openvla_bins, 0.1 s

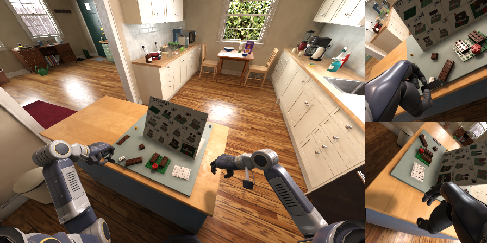R 185 258 601, 0 75 66, -86 -33 39, 38, tips 15 20 124, 23 73 125, 6 73 125, -10 40 66, -22 39 60. L -366 189 602, -1 75 66, -28 63 -72, 4, tips 17 -32 107, 18 -59 108, 6 -44 67, -10 -42 59, -22 -41 54. Base. Camera 1554, 0 -75 -66

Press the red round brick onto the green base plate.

128 128 128 128 128 128 133 128 119 128 126 137 128 128 116 114 128 128 128 128 128 128 128 128 128 128 128 128 0 128 128 128 128 128 128 128 128 128 128 128 128 128 128 128 128 128 128
